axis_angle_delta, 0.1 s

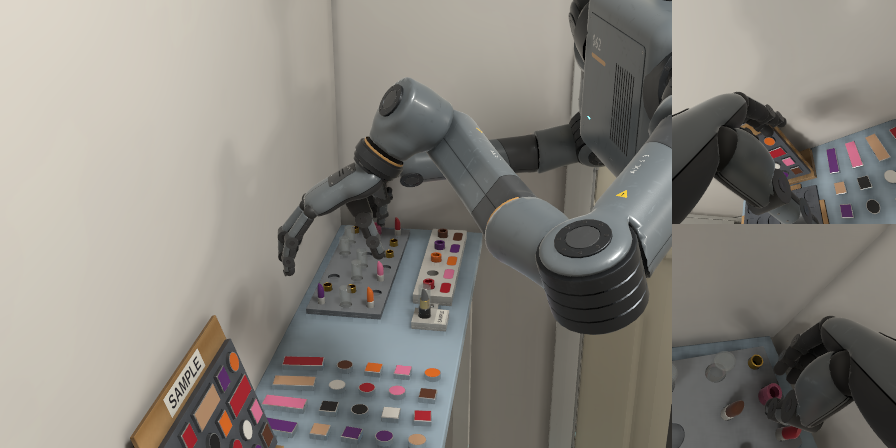R 403 -550 41, -1 1 -100, 41 -91 -1, 27, tips 17 25 124, 25 69 124, 6 69 124, -13 40 66. L 514 75 274, 0 0 -100, -100 0 0, 96, tips 17 13 122, 29 -106 123, 6 -107 125, -18 -107 121. Base. Camera 552 1168 821, -4 -91 -42, -100 6 -4

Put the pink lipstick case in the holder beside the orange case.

right position: 0.0 0.0 -1.3; rotation: -0.04 -1.00 0.06 0.2; gripper: 2.1; thumb: 0.0 0.4 0.0; index: 0.0 -0.3 0.0; middle: 0.0 -0.3 0.0; ring: 0.0 0.0 0.0
left position: 0.0 0.0 0.0
base: 0.0 0.0 0.0
